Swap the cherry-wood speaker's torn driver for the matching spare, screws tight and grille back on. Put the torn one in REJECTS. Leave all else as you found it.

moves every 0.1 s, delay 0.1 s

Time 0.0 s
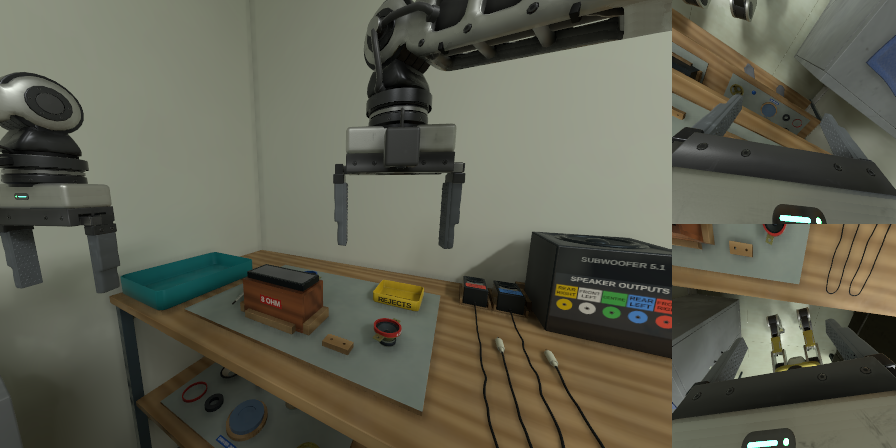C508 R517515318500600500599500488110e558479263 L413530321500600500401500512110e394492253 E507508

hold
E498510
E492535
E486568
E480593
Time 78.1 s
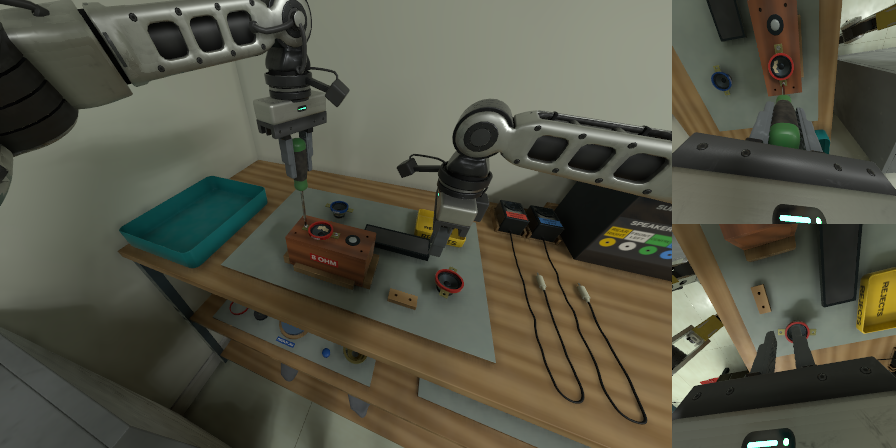C540 R547578328501600501536499593023e607528288 L482551352499600501441501419029e430507303 E500540

L500506500498439500500e502495498
L500506501498439500500e503494498
L500506500498439500500e503495499
L500506500498439500500
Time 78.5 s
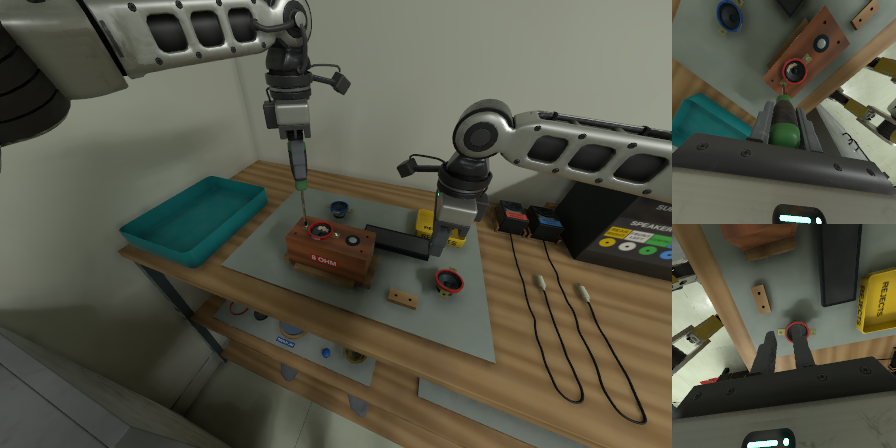C540 R547578328501600501536499593023e607528288 L482551352500600501516501401029e431505302 E500540

L500506500498439500500
L500506500498439500500
L500506500498440500500
L500506500498440500500
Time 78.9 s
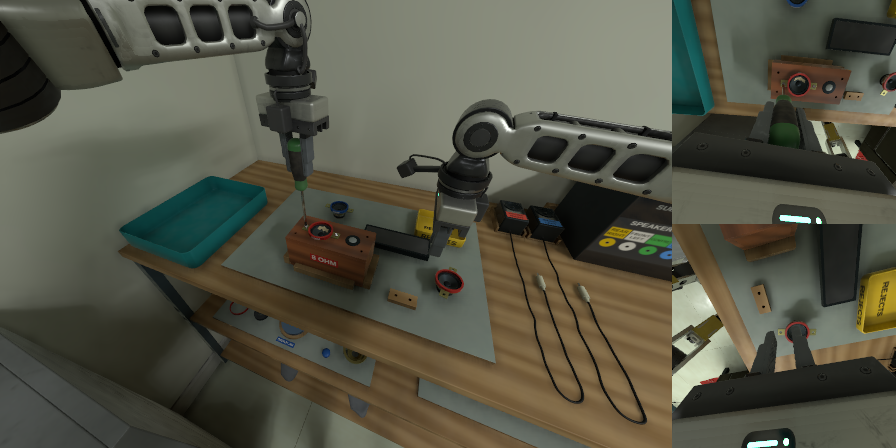C540 R547578328501600500536499593023e607528288 L482551353500600501587500451029e431502301 E500540

L500506500498439500500e503493496
L500506499498439499500
L500506499498439499500
L500506499498439499500
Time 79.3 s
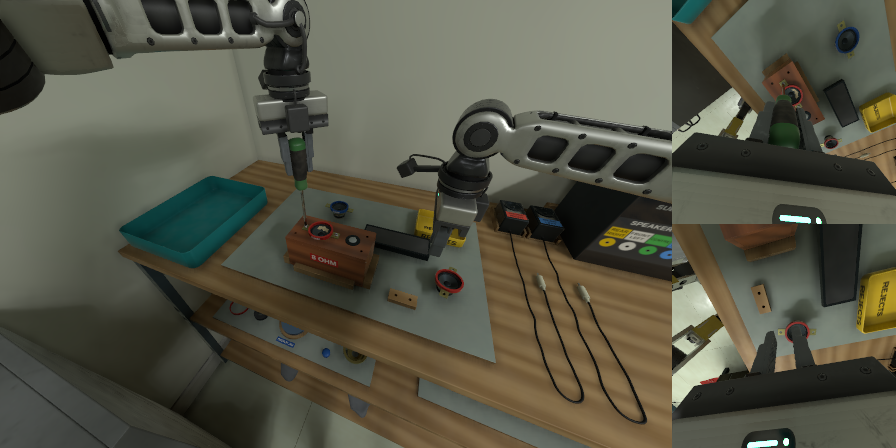C540 R547578328501600501536499593023e607528288 L481551353500600501588499548029e432499300 E500540

L500505499498439499500
L500505499499439499500
L501505499499440499500
L501505499499440499500e507490495
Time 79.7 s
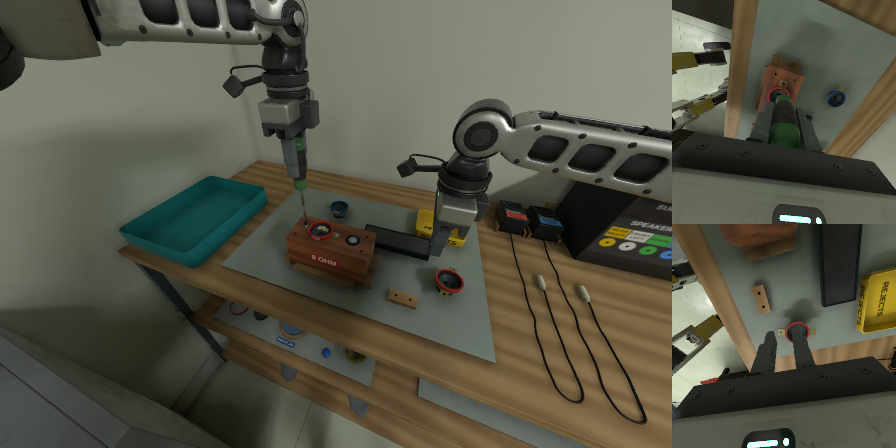C540 R547578328501600501536499593023e607528288 L481551353500600501517499599029e433496298 E500540

L501505500499443499500
L501505500499464499500
L501505500499486500500
hold
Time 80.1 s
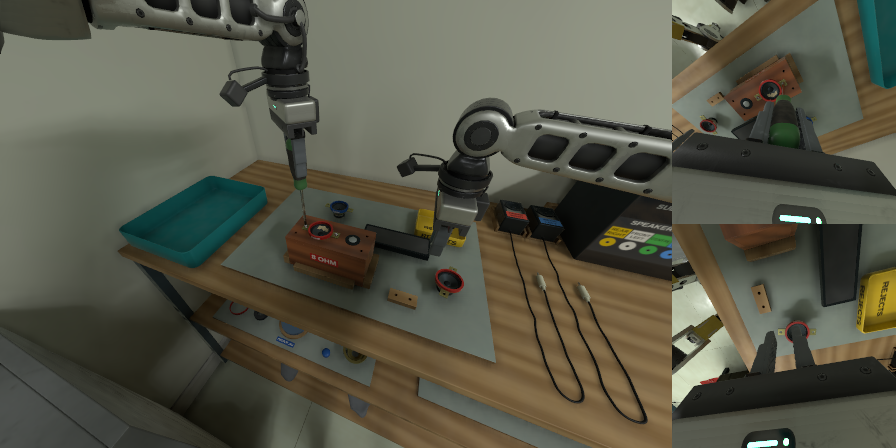C540 R547578328501600501536499593023e607527288 L481551352500600501455499589029e436492296 E500540

hold
L500500500500501499500
L500495500500507499500
L501494501500526500500
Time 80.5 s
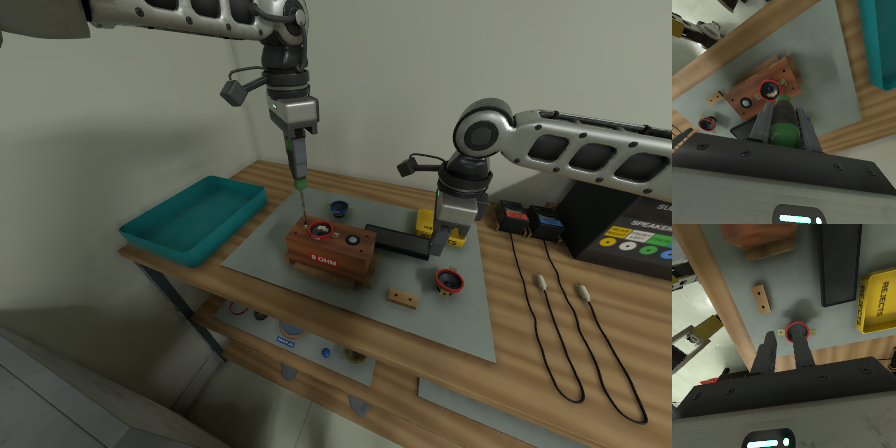C540 R547578328501600500536499593023e607527288 L481551352500600501454499589029e436492296 E500540

L501497501500545500500
L500500501500555500500
L500500501500558500500
L501500500501559500500
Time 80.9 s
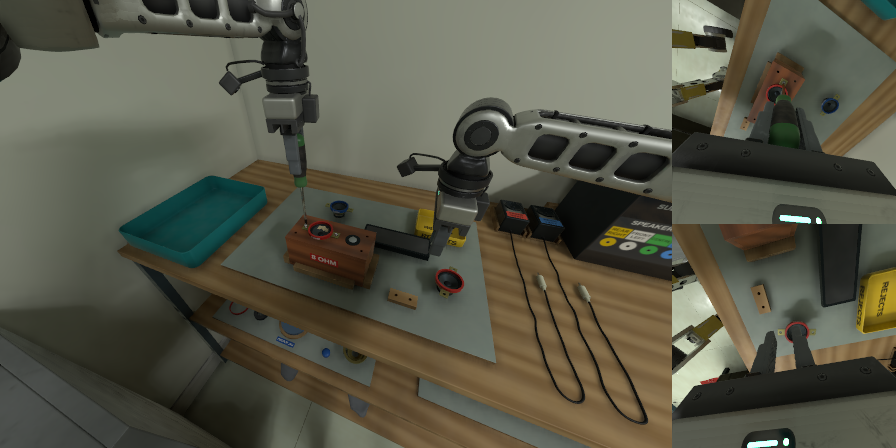C540 R547578327501600500536499593023e607527288 L481550353501600500522500598029e434494297 E500540

L501500500501560500500
L501500500500560500500
L501500500500559500500e500505503
L501500499501559500500
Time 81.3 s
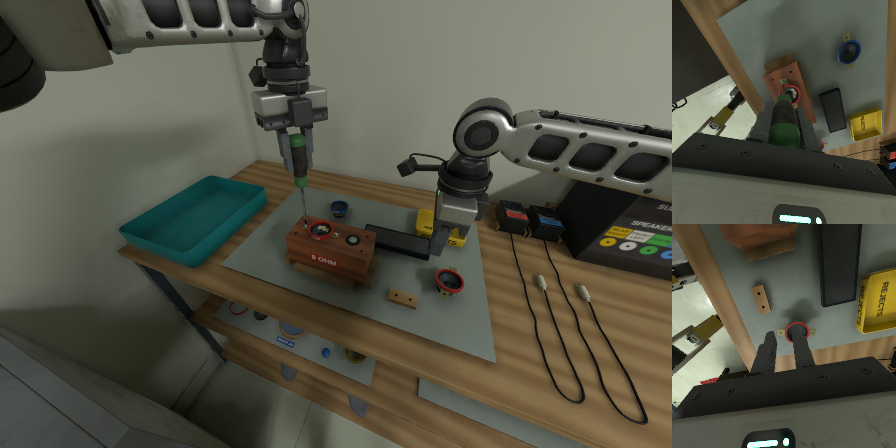C540 R547578327501600500536499593023e607527288 L481550353501600499590500544029e433499299 E500540

L501500499501560500500
L500500499500560500500
L500500499500560500500
L500500499501560500500
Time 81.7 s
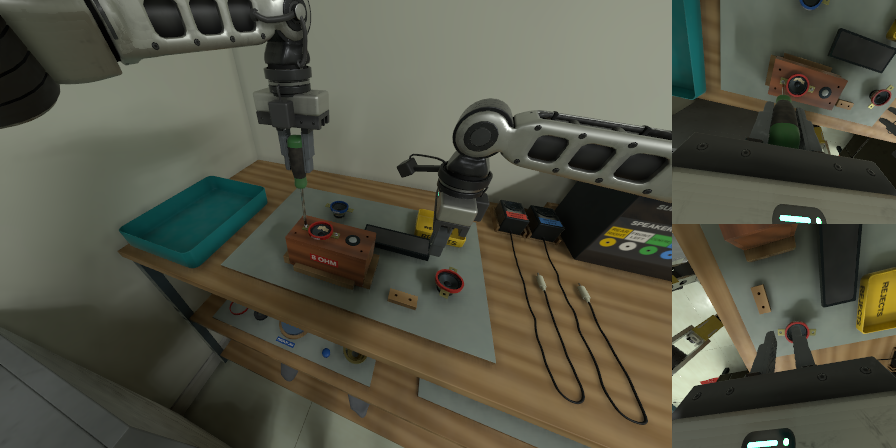C540 R547578327501600500536499593023e607527288 L482550352500600499591499458029e432501301 E500540

L500500499501560500500
L500500499500559500500
L500500499500559501500e500503501
L500500500500560500500
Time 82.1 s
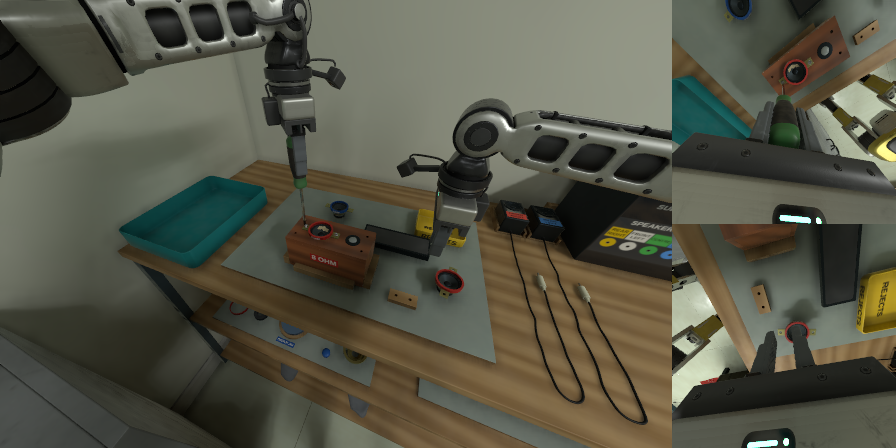C540 R547578327501600500536499593023e607527288 L482550352500600499524500403029e431505302 E500540

L500499499500560500500
L499500500500560500500
L499500500500560500500
L499500500500560500500
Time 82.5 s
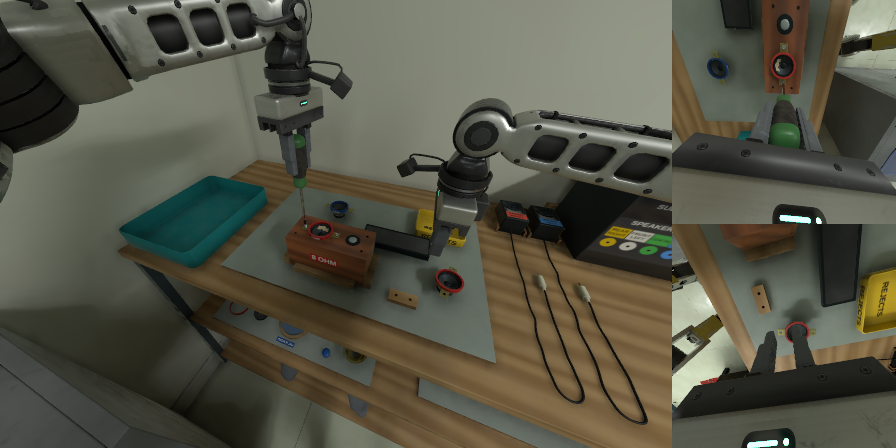C540 R547578327501600500536499593023e607527288 L481550352499600500447500415029e431507303 E500540

L499501500500555500500
L500506500500534500500e498502500
L500509500501509500500
L500507499500478500500
